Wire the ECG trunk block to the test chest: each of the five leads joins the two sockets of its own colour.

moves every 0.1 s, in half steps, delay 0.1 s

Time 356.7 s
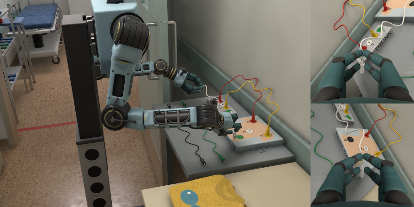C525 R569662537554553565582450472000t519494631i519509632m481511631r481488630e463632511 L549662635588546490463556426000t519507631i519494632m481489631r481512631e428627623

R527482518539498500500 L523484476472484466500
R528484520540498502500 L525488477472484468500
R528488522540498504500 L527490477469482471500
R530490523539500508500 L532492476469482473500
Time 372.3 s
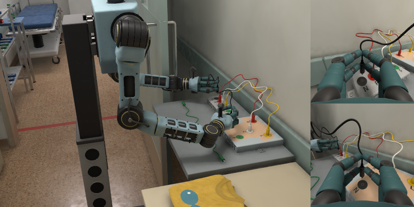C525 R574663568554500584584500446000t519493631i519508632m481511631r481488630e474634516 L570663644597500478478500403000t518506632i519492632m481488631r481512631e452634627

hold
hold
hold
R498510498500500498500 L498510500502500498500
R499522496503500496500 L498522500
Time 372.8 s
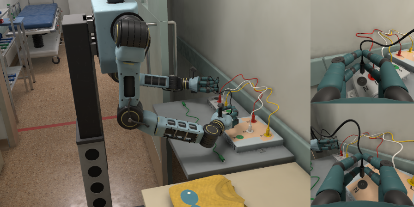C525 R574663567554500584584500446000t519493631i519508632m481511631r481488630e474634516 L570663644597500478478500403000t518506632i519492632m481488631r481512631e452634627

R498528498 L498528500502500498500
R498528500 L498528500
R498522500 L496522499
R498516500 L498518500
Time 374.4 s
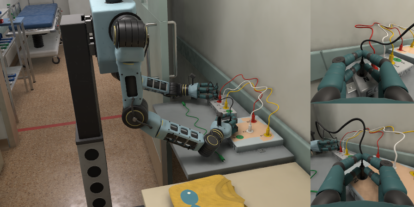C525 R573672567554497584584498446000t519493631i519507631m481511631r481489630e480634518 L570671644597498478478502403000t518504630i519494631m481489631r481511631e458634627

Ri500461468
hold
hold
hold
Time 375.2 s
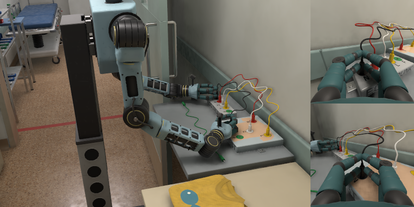C525 R574672567554497584584498446000t519495631i519506631m481511631r481489630e481634518 L570672644597498478478502403000t518504630i519494631m481489631r481511630e459634627

Lt501473482
hold
Ri500462469m500462472r500536474 Lt501474483i500538469m500539472r500462473
R502510500t500517489i500473481m500472483r500527484 L504510501t501483489i500528480m500529482r500472482
R502506500t500500497i500495495m500492495r500508496 L504506501t500501498i500505495m500509495r500492496
R502504500t500488500i500511500m500506500r500494501 L504504501t500513501i500489500m500495500r500506501
R500502500t500487501i500514500m500508500r500493501 L502502500t500515501i500487500m500493500r500507500
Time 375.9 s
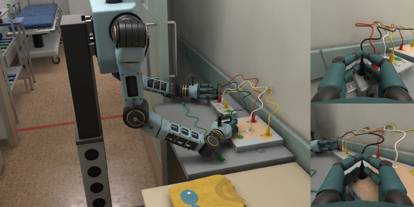C525 R574672567554497584584499446000t519494630i519506631m481511631r481488630e480634518 L570672644597498478478502403000t518505630i519494631m481488631r481511631e459634627

R498500498t500487502i500514501m500508501r500493501 L498500502t500513501i500487501m500493500r500507500
R494494491t500495501i500508501m500505501r500494501 L487494501t500505500i500493500r500506500
R479484471i500502500m500501500r500498500 L467486501i500498500m500498500r500502500
R470476457496500497500t500501500 L449478498504500501500t500499500
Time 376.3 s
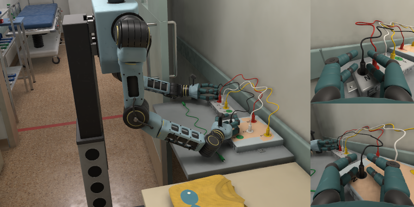C525 R574673567554498584584499446022t519481631i519519631m481519631r481482631e479634517 L570673644597500478478501403021t518519631i519482631m481482631r481518631e457634627

R470476459485500493500t500501500i500499500m500499500r500501500 L439476491515502505500m500501500r500499500
R476480468472500488500r500501500 L439476481529504510500
R482484478464500486500 L442480474538504514500r500499500e416484501
R484486480460500485500 L449484471539504516500e419482507
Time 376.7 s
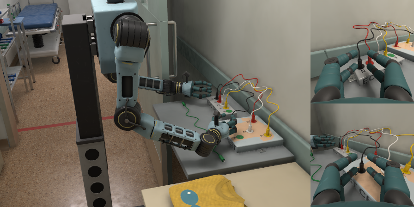C525 R569669560554504584584492447020t519482631i519518631m481518631r481481631e471633513 L560669643597505477477509403020t518518631i519482631m481482631r481519631e446633625

R483488482458500485500 L451488469539506518500
R484490480458502485500 L455490472537506518500
R484490480458502485500 L462492476533504517500
R486490481458504487500 L469494481527504516500
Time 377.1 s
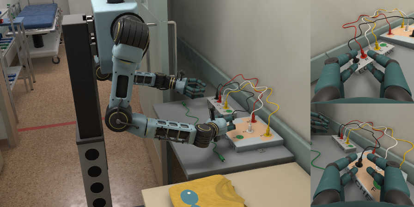C525 R567667556555520581582471451020t519482631i519518631m481518631r481482631e464632508 L552667637595522477472529409020t518518631i519482631m481482631r481518631e431629627

R486490481457504489500 L477496485523504517500
R486492479457506489500 L480498490521504517500
R486492479457506491500 L481500492521504519500
R487494477458506493500 L481500494521504519500
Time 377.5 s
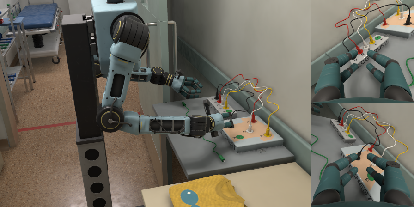C525 R564666553559537572579453459020t519482631i519518631m481518631r481482631e458629503 L547667635591535480466540415020t518518631i519482631m481482631r481518631e425627629

R487494477460506496500e470490514 L480502496522506523500
R487496475460508498500 L480502500523508525500
R487496475459508500500 L479504502524508530500
R489498473459508502500 L479504504524510534500
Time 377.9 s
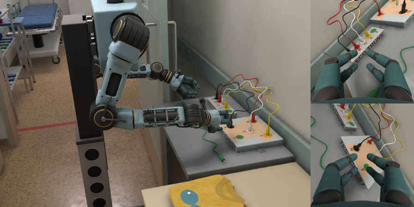C525 R562665548563551558575442470020t519482631i519518631m481518631r481482631e452627505 L543667634585549482457546422020t518518631i519482631m481482631r481518631e425626623

R490498469460508506500 L480506506523510536500
R491500465459508510500 L482506506523512537500
R491500463458508514500 L484508509521514537500
R491502463459506518500 L486506507519516537500
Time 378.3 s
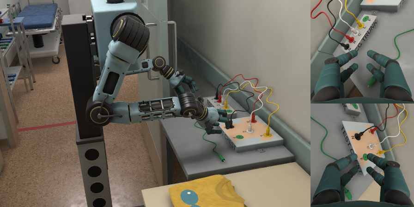C525 R560665542564565541576437482020t519482631i519518631m481518631r481482631e449626511 L539668635572568486443546432020t518518631i519482631m481482631r481518631e427627619

R491504463462504525500 L486508507519516537500
R493508464465502529500 L488508508517518536500
R495508464471498533500 L488508508516518538500
R495510466472496535500 L491508506516520538500
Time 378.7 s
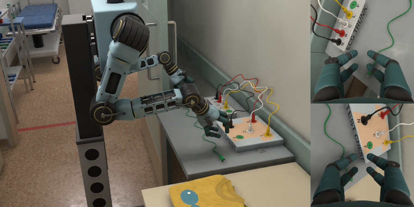C525 R558666535555581522583445494020t519482631i519518631m481518631r481482631e453628514 L537670636553584489427538443020t518518631i519482631m481482631r481518631e434630623

R496512469476492538500 L491508506515520538500
R498514473479490541500 L491508504515522536500
R497516477481488541500 L491510504513522535500
R498518481483486541500 L491510502513524535500
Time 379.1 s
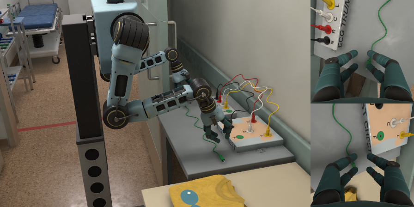C525 R557669529535593510593465504020t519482631i519518631m481518631r481482631e464632513 L534672637531595492414525456020t518518631i519482631m481482631r481518631e443633629

R497520483485484540500 L492508500513524535500
R499520487488482538500 L490508500513524533500
R498520491489484530500 L490508498511520527500
R497520495493488523500 L490508498508516520500
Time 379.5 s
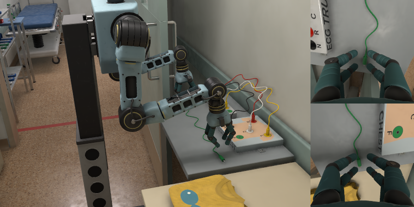C525 R557672526510599503598489516020t519482631i519518631m481518631r481482631e477634511 L533674638509600497405508471020t518518631i519482631m481482631r481518631e453634634

R496512497496492511500 L492506500
hold
R498500500
R498500500500500500500
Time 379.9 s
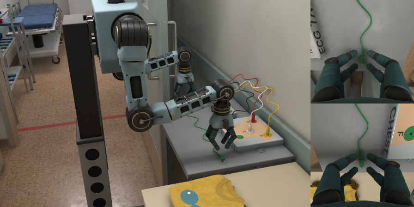C525 R556675525500600500598500522020t519482631i519518631m481518631r481482631e482634511 L531675638500600500402501478020t518518631i519482631m481482631r481518631e456634636

hold
hold
R494522499500494500500 L498522498
R490542498500488500500 L498542498
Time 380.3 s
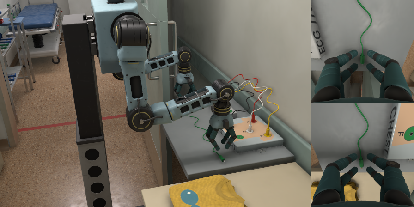C525 R556675525500600500598500522020t519482631i519518631m481518631r481482631e483634511 L531675638501600500402501478020t518518631i519482631m481482631r481518631e456634636

R490548498500488500500 L498548498
R494540499 L498538498500500500500
R498528500 L498528500
R498522500t500505500i500496500m500495500r500505500 L498522500t500496500i500504500m500504500r500496500
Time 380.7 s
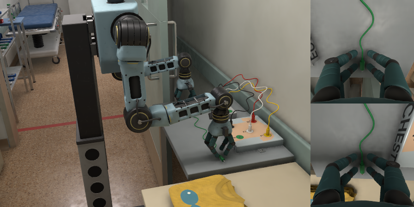C525 R555683525500600500596500528020t519482631i519518631m481518631r481482631e481634509 L531683637500600500402500478020t518518631i519482631m481482631r481518631e455634636

R498516500 L500518500
R498514500t500505500i500496500m500495500r500505500 L498514500t500496500i500504500r500496500
R498512500t500505500i500496500m500495500r500505500 L498510500t500496500i500504500m500504500r500496500
R500512500t500505500i500496500m500495500r500505500 L500512500t500496500i500504500m500504500r500496500
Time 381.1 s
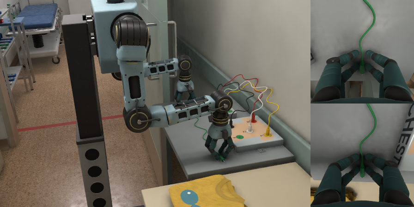C525 R555686525500600500596500528012t519486631i519514631m481514631r481486631e481634509 L531686637500600500402500478012t518514631i519485631m481486631r481515631e455634636

Rt500505500i500496500m500499500r500499500 Lt500496500i500504500m500501500r500496500
R502514500t500505500i500496500r500499500 Lt500496500i500504500m500499500r500501500
Rt500505500i500496500 Lt500496500i500504500
Ri500496500 L502512500t500496500i500504500
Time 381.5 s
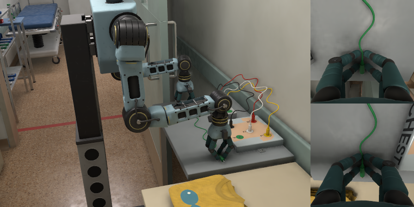C525 R555686525501600500596500528002t519492631i519510631m481514631r481486631e481634509 L531686637500600500402500478004t518510630i519489631m481486631r481514631e455634636

Rt500504500i500495500 Lr500501501
Rt500505500 Lt500496501i500504501
hold
Rt500506500i500496500 Lt500496500i500505500
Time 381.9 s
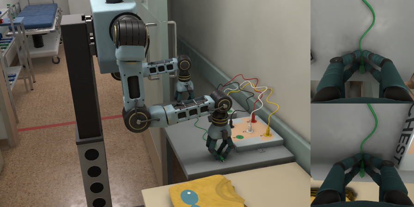C525 R555685525500600500596499528000t519494632i519510632m481514631r481486631e481634509 L531686637501600500402501478000t518507631i519491631m481485631r481514631e455634636

Rt500504498i500493497m500494498r500506498 Lt500494499i500506499r500501500
Rt500510494i500483492m500485494r500515494 Lt500493499i500507499
Rt500516491i500474486m500476489r500524489 Lt500495499i500505499
Rt500518490i500473485m500475487r500525487 Lt500493496i500512495m500509497r500490497
